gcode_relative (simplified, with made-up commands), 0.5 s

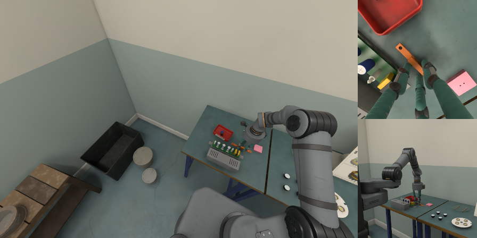R 548 18 18, -1 0 -100, 100 -1 -1, 29. Camera 7 205 807, 55 30 -78, 48 -88 0

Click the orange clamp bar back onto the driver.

G91 G1 X-0.3 Y0.0 Z3.4 A0.0 B0.0 C0.0 S10.1
